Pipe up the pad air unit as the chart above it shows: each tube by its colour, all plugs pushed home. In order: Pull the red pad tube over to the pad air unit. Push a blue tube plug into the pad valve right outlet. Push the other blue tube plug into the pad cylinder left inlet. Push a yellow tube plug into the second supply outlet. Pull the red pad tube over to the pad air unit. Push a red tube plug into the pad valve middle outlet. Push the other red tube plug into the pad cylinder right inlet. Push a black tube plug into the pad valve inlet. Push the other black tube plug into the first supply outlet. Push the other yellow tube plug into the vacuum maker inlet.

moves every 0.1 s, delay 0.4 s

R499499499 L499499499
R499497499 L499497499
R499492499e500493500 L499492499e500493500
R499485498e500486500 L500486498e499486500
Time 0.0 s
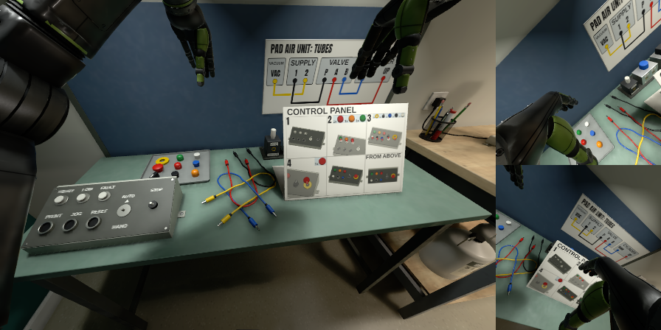C537 R553513329500600501501499600096t515488623i521606624m504606625r487607622l472604602e604506265 L472519368500600500499500400096t515512623i521394624m504394625r487393622l472396602e428514298 E500537

R499479498e500481500 L499479498e500481500
R499475498e498479501 L499475499e503479500
R499474499e497477501 L499474499e504477500
R499477499e499478501 L499477499e502479500
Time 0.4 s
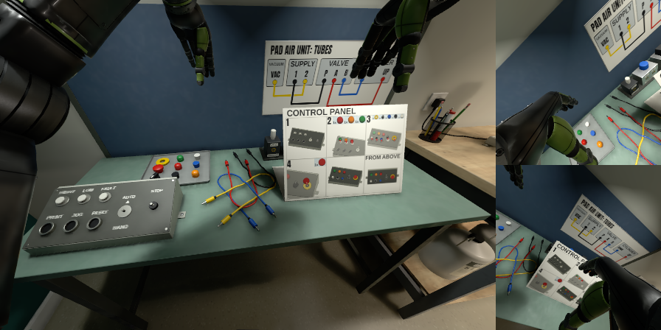C537 R553513329500600501501499600096t515488623i521606624m504606625r487607622l472604602e604507265 L472519368499600500499500400096t515512623i521394624m504394625r487393622l472396602e428515298 E500537

R499479499e500480501 L499479498e500480500
R499479499e500480501 L499479498e500480500
R499479499e500479500 L499478499e500480500
R499478498e500479500 L499478499e501479500
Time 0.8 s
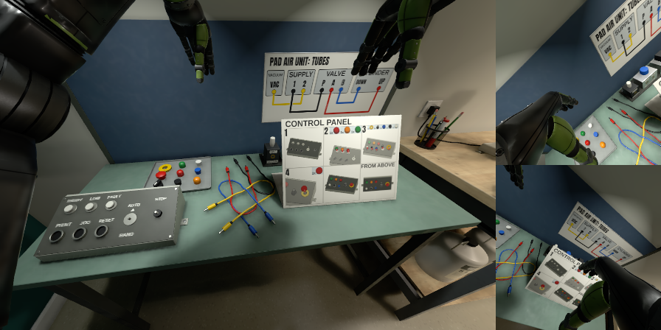C537 R553511329500600501501499600096t515488623i521606624m504606625r487607622l472604602e604507265 L472518368499600500499500400096t515512623i521394624m504394625r487393622l472396602e429514297 E500537

R499477498e500479501 L499478498e500479500
R499478498e500479501 L499478498e500480500
R499480499e500480500 L499479499e500480501
R499478499e500479500 L499479499e501480501
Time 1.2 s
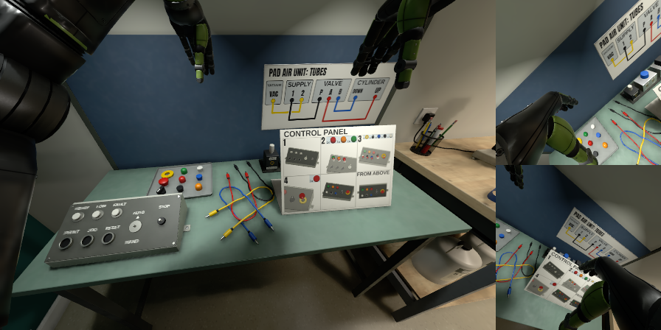C537 R553511329500600501501499600096t515488623i521606624m504606625r487607622l472604602e604507265 L472518368499600500499500400096t515512623i521394624m504394625r487393622l472396602e429514297 E500537

R499479499e500480501 L499480498e500480501
R499483498e502482501 L499483498e497482501
R499489498e503487500 L499489499e496487501
Le499495501
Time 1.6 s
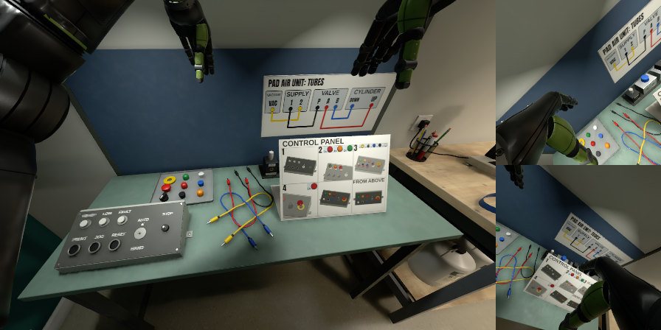C537 R553511329500600501501499600096t515488623i521606624m504606625r487607622l472604602e604507265 L472518368499600500499500400096t515512623i521394624m504394625r487393622l472396602e429514297 E500537

hold
hold
L499497498
hold
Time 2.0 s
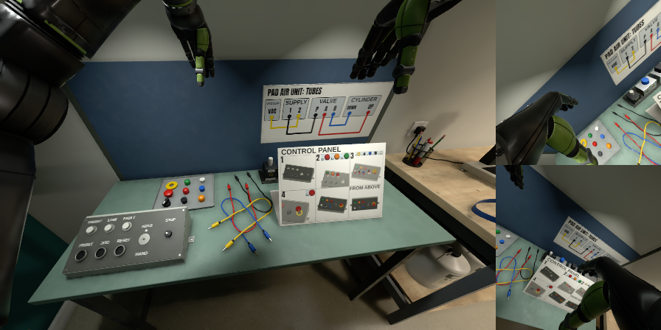C537 R553513329500600501501499600096t515488623i521606624m504606625r487607622l472604602e604507265 L472520368499600500499500400096t515512623i521394624m504394625r487393622l472396602e428514297 E500537

B500499500
B503492502
B507482506
B511471510
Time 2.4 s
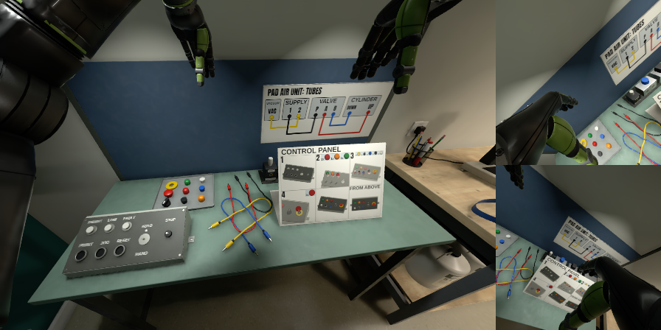C537 R553513329500600501501499600096t515488623i521606624m504606625r487607622l472604602e604506265 L472519368499600500499500400096t515512623i521394624m504394625r487393622l472396602e428514297 E500537

B514462512
B517454514
B519448517
B519447518
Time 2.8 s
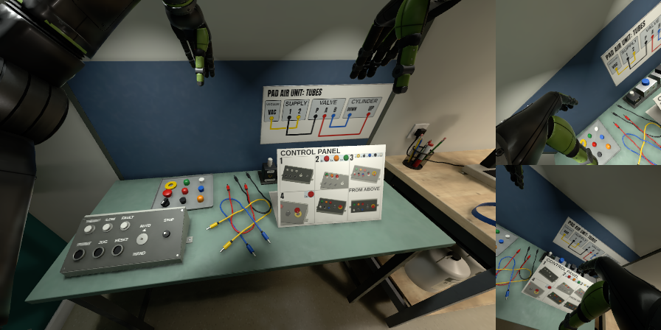C537 R553512329500600501501499600096t515488623i521606624m504606625r487607622l472604602e605506265 L472519368500600500499500400096t515512623i521394624m504394625r487393622l472396602e429514298 E500537

B520447517
B519449516
B517455515
B514461513
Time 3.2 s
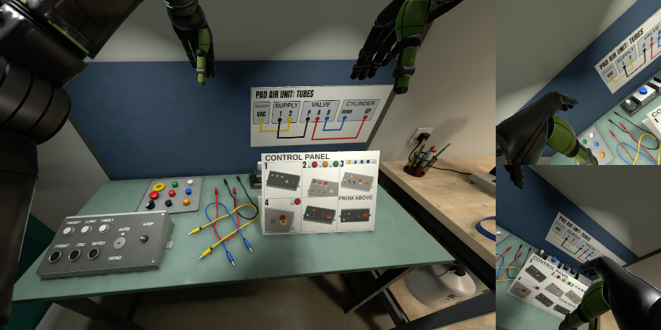C537 R553513329499600501501499600096t515488623i521606624m504606625r487607622l472604602e602506263 L472519368499600500499500400096t515512623i521394624m504394625r487393622l472396602e426514297 E500537

B510471509
B507481506
B503492503
hold
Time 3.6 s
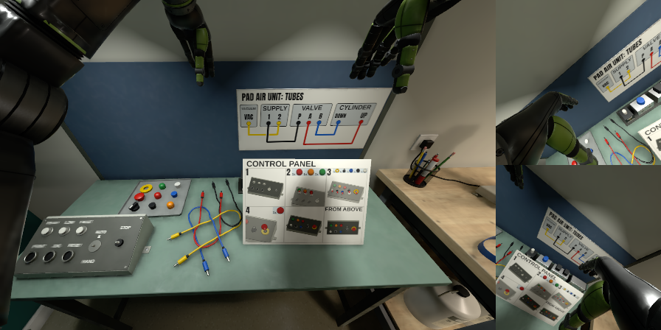C538 R553513329499600501501499600096t515488623i521606624m504606625r487607622l472604602e601506263 L472519368499600500499500400096t515512623i521394624m504394625r487393622l472396602e425514297 E500537

hold
hold
hold
hold
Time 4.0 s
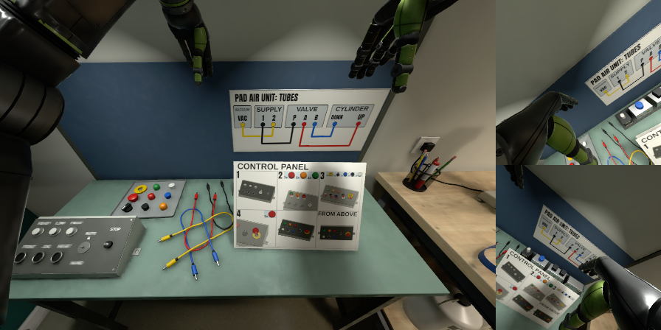C538 R552513328499600501501499600096t515488623i521606624m504606625r487607622l472604602e602506264 L471519367499600500499500400096t515512623i521394624m504394625r487393622l472396602e425514296 E500537

hold
hold
hold
hold
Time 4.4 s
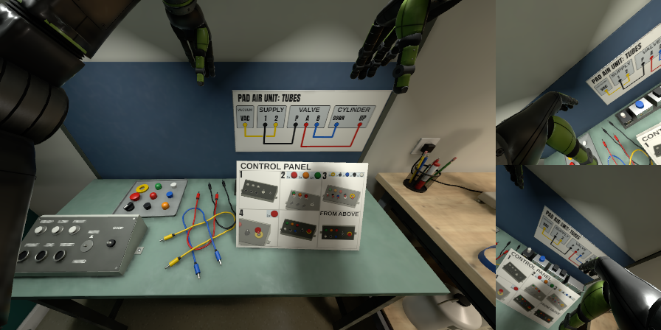C537 R553513329500600501501499600096t515488623i521606624m504606625r487607622l472604602e605506265 L472519368500600500499500400096t515512623i521394624m504394625r487393622l472396602e428514297 E500537

R497505505498499500500t500504501i500496501m500495500r500495500l500497502
R496513514496498501500t500512501i500488501m500488500r500488500l500491505
R493523525492497502500t500511501i500486501m500488500r500488500 L500500500
R490531534489496503500t500513500i500489500m500488500r500488500l501491504
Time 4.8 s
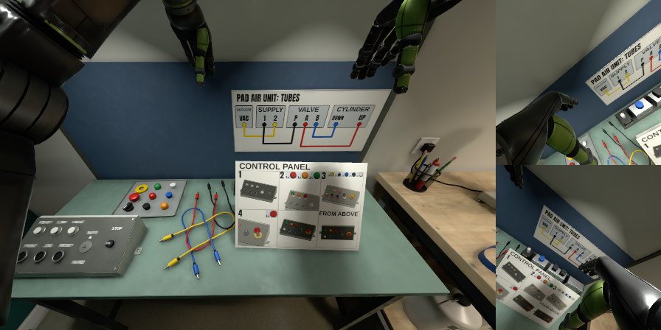C538 R553513329500600501501499600096t515488623i521606624m504606625r487607622l472604602e604506265 L472519368499600500499500400096t515512623i521394624m504394625r487393622l472396602e428514297 E500537

R488538538488495503500t500512500i500489500m500488500r500488500l501490503
R487541537487494502500t500508500i500496500m500493500r500494500
R488544533487494502500t500511500i500494500r500494500l500493501
R491547527487495502500t500504500m500496500r500496500e481518529
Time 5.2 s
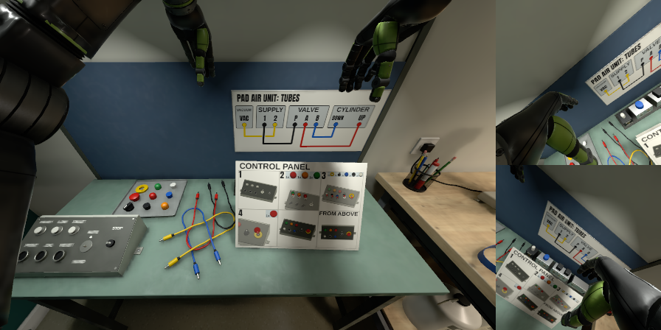C537 R551521337498600491497509600079t515499624i521592626m504595625r488595622l472596607e602508270 L472519368499600500499500400096t515512623i521394624m504394625r487393622l472396602e428514298 E500537

R493551523487495502500t500511500i500494500
R493552520488495501500t502524496i500487499m500491499
R494553517489495501500t500498500i500499500m500499500
R495548513490496501500i500503500
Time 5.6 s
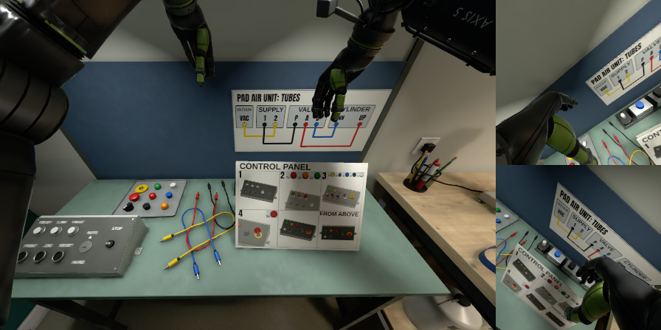C538 R546540352496596471488529595059t515512624i521584626m504586625r488585622l473586609e595515284 L472519368499600500499500400096t515512623i521394624m504394625r487393622l472396602e428514297 E500537

R497536508
R498523502499499500500m500501500
R499510499i500501500
hold
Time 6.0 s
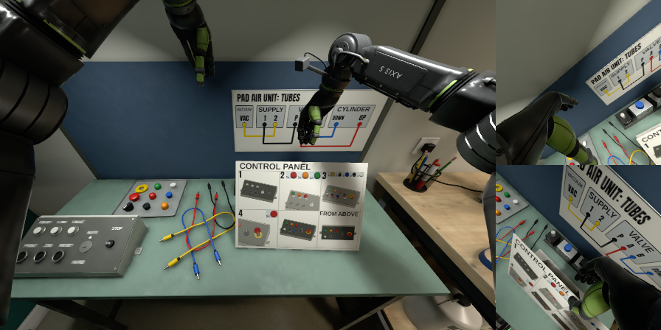C538 R544560360497589455481544588035t516527623i521575625m504579625r488583622l473585609e587525296 L472519368499600500499500400096t515512623i521394624m504394625r487393622l472396602e428514297 E500537

R500499498
hold
Rt500505500i500495500m500495500r500495500l500495500
R499502497
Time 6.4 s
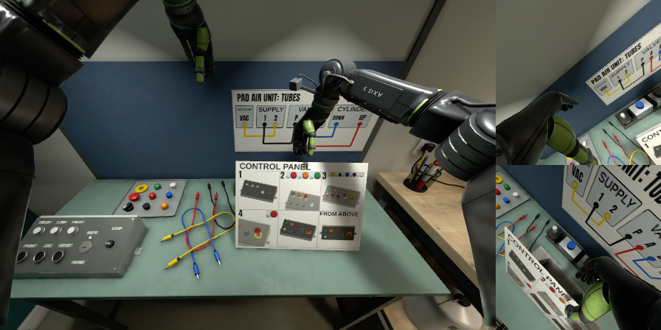C538 R543572362497587450479548585055t515512624i521581625m504582625r488583622l473585609e585531299 L472519367499600500499500400096t515512623i521394624m504394625r487393622l472396602e428514297 E500537

R498506493t500505500i500495500m500495500r500495500l500496500
R498512489t500500499i500499500m500499500r500496500l500496500
R498517487t500509498i500495499m500497499
R497519486t500502500i500498500m500498500e510504496
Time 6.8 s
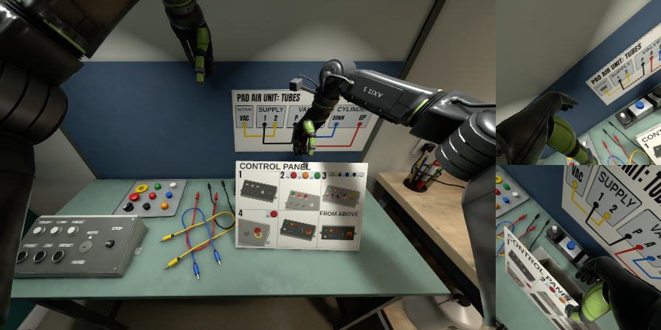C538 R543572362497587450479548585050t515514625i521579626m504580625r488580622l473582609e586531299 L472519368500600500499500400096t515512623i521394624m504394625r487393622l472396602e428514297 E500537

R496518486t501511499i500494499m500497499
R497513489t500498501i500501500m500501500
R498508493m500500501
R499503496m500500501
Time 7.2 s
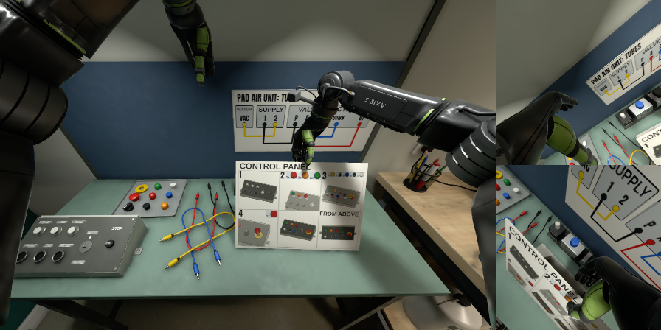C538 R542579358498587450479548585040t515520623i521574625m504576625r488575622l472577609e590533298 L472519368499600500499500400096t515512623i521394624m504394625r487393622l472396602e428514297 E500537

hold
hold
hold
hold
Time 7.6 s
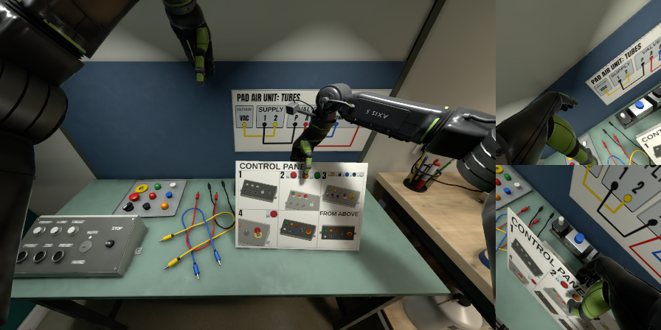C538 R541584354497587450479548585039t515521624i521574625m504575625r488575622l472577609e594534296 L472519368499600500499500400096t515512623i521394624m504394625r487393622l472396602e428514297 E500537

R499498498
hold
R499498498
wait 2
Rt500505500i500496500m500495500r500495500l500495500
hold
Rt500505500i500496500m500495500r500495500l500495500
Rt500504500i500496500m500494500r500495500l500495500
Rt500504500m500495500r500495500l500495500
Rt500504500i500496500m500494500r500495500l500495500
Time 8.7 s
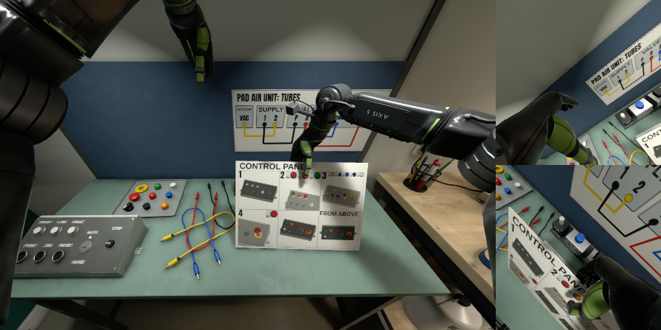C538 R541584354497587450479548585038t515520624i521574625m504573626r488574622l472576609e594534296 L472519368499600500499500400096t515512623i521394624m504394625r487393622l472396602e428514297 E500537

Rt500504500i500496500m500494500r500495500l500495500
Rt500504500i500496500m500494500r500495500l500495500
Rt500504500i500496500m500494500r500495500l500495500
Rt500504500i500496500m500494499r500494500l500494500
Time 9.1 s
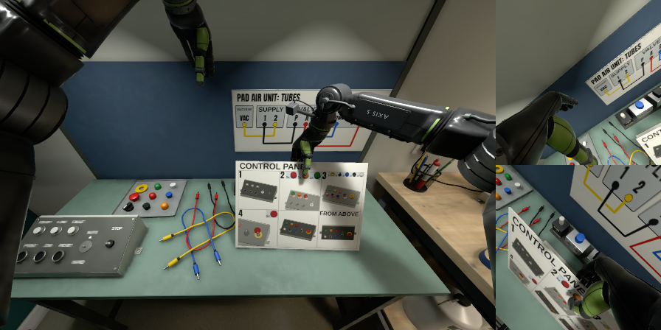C538 R541584354497587450479548585026t515526624i521568625m504566626r488567622l472569609e594534296 L472519368499600500499500400096t515512623i521394624m504394625r487393622l472396602e428514297 E500537

Rt500504500i500496500m500494499r500494500l500494500
Rt500504500i500496500m500495500r500494500l500494500
Rt500505500i500496500m500496500r500494500l501494500
Rt499505500i500496500m500497500
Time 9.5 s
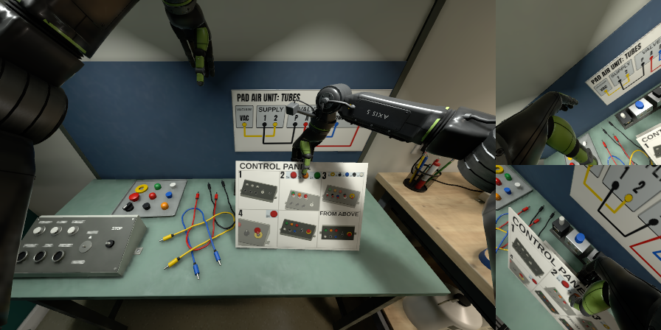C538 R541584354497587450479548585015t515531624i521564625m504559626r488561622l472562609e594534296 L472519368499600500499500400096t515512623i521394624m504394625r487393622l472396602e428514297 E500537

Rt499505500i500496500m500499500
Rt500505500i500496500
Rt500500499i500495500
Rt501515495i500494498m500495498r500497500l500498500
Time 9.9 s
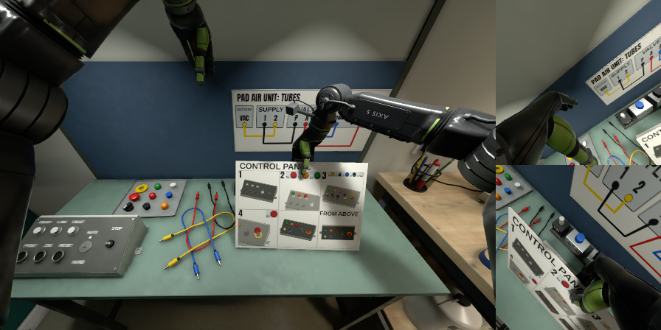C538 R541584354497587450479548585005t516536624i521559625m504553625r488554622l472555609e594534296 L472519368499600500499500400096t515512623i521394624m504394625r487393622l472396602e428514297 E500537

Rt503528487i499487494m501491496
Rt505539479i498481490m501489494
Rt505537479
Ri497480490m500488493r500499499l500499500
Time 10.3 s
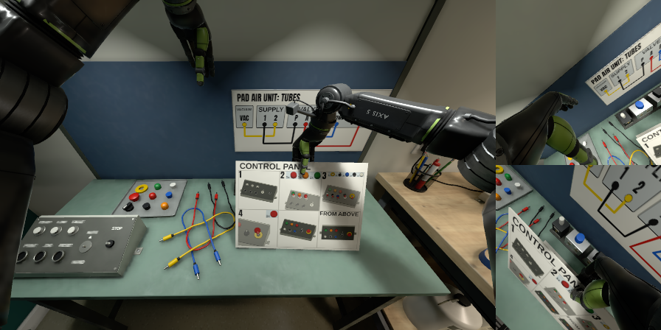C538 R541584354497587450479548585000t515539625i521556626m504552626r488551622l473553609e594534296 L472519368499600500499500400096t515512623i521394624m504394625r487393622l472396602e428514297 E500537

Rt502536480
Rr501494497
hold
hold
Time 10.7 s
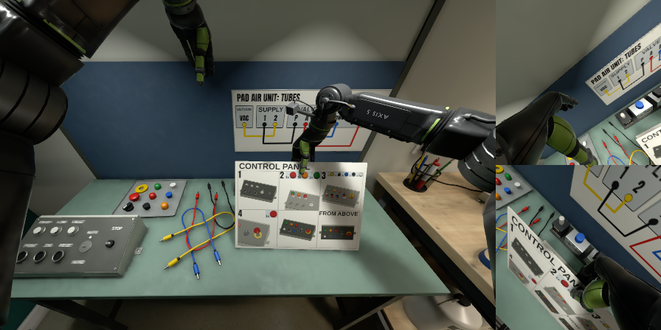C538 R541584354497587450479548585000t518542624i526555625m505551625r488549622l473551609e594534296 L472519368499600500499500400096t515512623i521394624m504394625r487393622l472396602e428514297 E500537

R500499499500500499500
hold
Rt502535480i497479489m504488493r501496498
hold
hold
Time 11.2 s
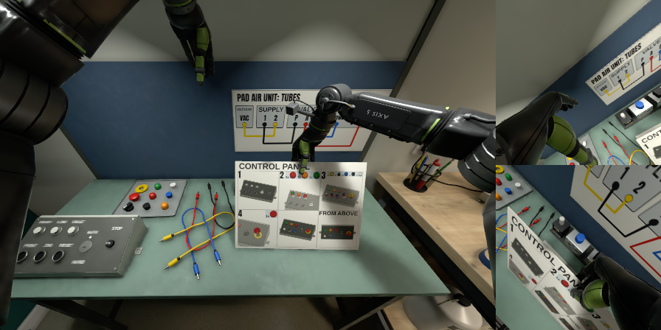C538 R541584354497587450478548585000t517542624i523555625m501551625r487548621l473550609e594534296 L472519368499600500499500400096t515512623i521394624m504394625r487393622l472396602e428514297 E500537

hold
R500497495502500500500
R500495491503500500500t501535480i500480491m504487493
R499491485506500500500
